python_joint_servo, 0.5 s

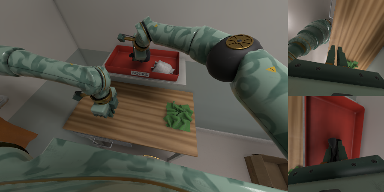R joints 94 -16 -109 40 -97 54 -68, 592 168 1193, 41 38 -83, 81 27 52, 14. L joints 89 54 -108 138 103 -93 23, 279 200 1116, -1 0 -100, 100 -1 -1, 9. Torso joints 527. Base. Head 11 54. Camera 92 15 1555, 57 12 -81, 20 -98 0
right.servo_j([1.635, -0.286, -1.899, 0.700, -1.686, 0.945, -1.187])
right.gripper.move(0.014)
left.servo_j([1.560, 0.940, -1.888, 2.412, 1.789, -1.622, 0.408])
left.gripper.move(0.009)
torso.move(0.527)
base.move(0.000, 0.000, 0.000)
head.move(0.199, 0.949)

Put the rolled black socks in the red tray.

right.servo_j([1.626, -0.285, -1.903, 0.704, -1.692, 0.932, -1.183])
right.gripper.move(0.010)
